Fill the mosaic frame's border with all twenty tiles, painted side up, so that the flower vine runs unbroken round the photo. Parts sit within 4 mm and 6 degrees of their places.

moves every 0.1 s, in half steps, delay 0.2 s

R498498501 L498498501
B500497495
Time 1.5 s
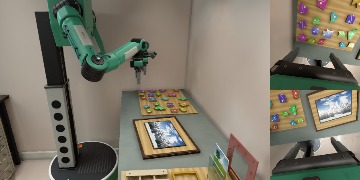C520 R505593533500600499506499400110e456552456 L519608637500600500506500400110e434586659

B501488482
B501475465
B501464449
B501456438
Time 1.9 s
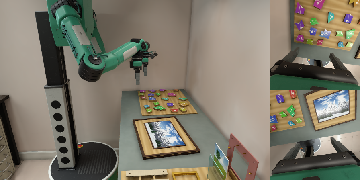C520 R503593525500600499501499400110e450552449 L522608628500600499501499400110e438586652

L496496491 B501452431
B501452431
B501457437
B501464448
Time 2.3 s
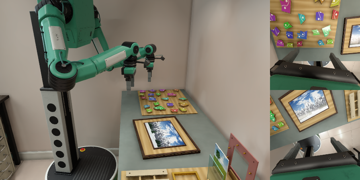C520 R491593483500600500482500402110e425552420 L528608580500600500482500402110e451586622

B500474463
B500487480
B502493488
B508489480
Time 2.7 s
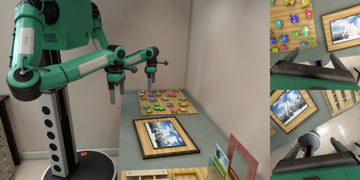C520 R479593461500600500471500404110e407552406 L527608553500600500471500404110e456586604

B514479464
B519469448
B522461437
B524457432
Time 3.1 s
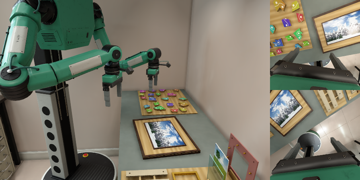C520 R474593447500600499462499408110e396552397 L531608534500600499462499407110e463586589

B524459433
B521464439
B517471450
B512480466
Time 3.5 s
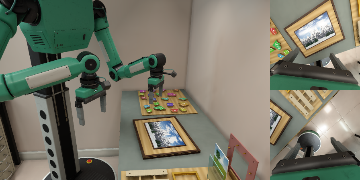C520 R456593410500600500445500416110e370552379 L528608486500600500445500416110e473586555

B506491484
hold
hold
hold
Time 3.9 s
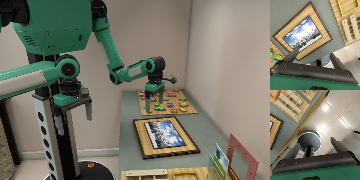C520 R448593401500600500440500420110e362552374 L525608472500600500440500420110e475586544

hold
hold
hold
hold
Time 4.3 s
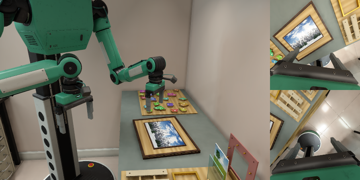C520 R449593402500600500440500420110e362552374 L526608472500600500440500420110e475586544

hold
L500498504
hold
hold
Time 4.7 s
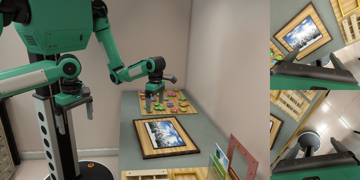C520 R449593402500600500440500420110e362552374 L526608472500600500440500420110e475586544

Re504506498 Le505506496
hold
R499496503e507512497 Le519510503
Re507514497 L501496502e537506517
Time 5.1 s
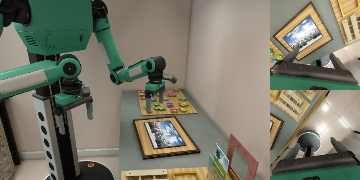C520 R449593402500600500440500420110e362553374 L526608472500600500440500420110e475587543

Re507518495 Le552504526
Re508516494 Le557500528
Re508518494 Le557500528
Re509520496 Le556500524
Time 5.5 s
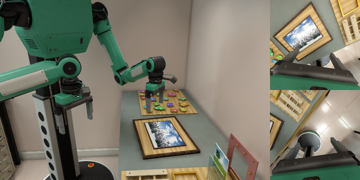C520 R449593402500600500440500420110e363556373 L526608472500600500440500420110e484588548

Re511522495 L499496503e557500522
Re512524493 Le556500520
Re512526493 Le554502516
Re515528494 Le553502513
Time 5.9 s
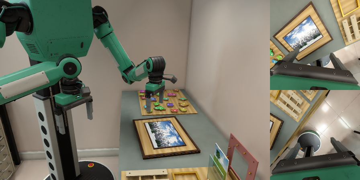C520 R449593402500600500440500420110e364560372 L526608472500600500440500420110e496588553

Re517530493 Le552502511
Re517530493 Le551500509
Re517530493 Le551500507
Re518532492 Le548500506
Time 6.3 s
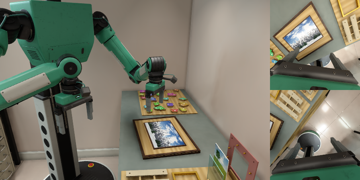C520 R449593402500600500440500420110e367566370 L526608472500600500440500420110e506589556

Re518532492 Le545500505
Re520528492 Le545498503
Re519522488 Le542498502
R498498501e516512482 Le539498501
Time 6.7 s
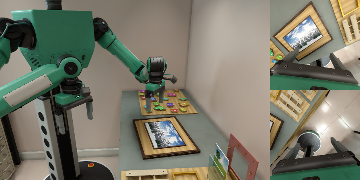C520 R449593402500600500440500420110e370573369 L526608472500600500440500420110e516588558

Re515504479 Le537498500
Re514500477 Le534500499
Re515502479 Le532502498
Re514504481 Le531502496
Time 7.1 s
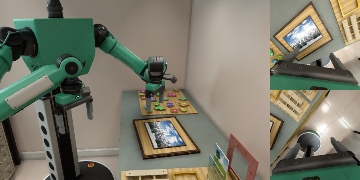C520 R449593402500600500440500420110e372574365 L526608472500600500440500420110e523588559

Re515504483 Le529502497
Re513502484 Le526502496
Re513502484 Le524502494
Re512504486 Le524502494
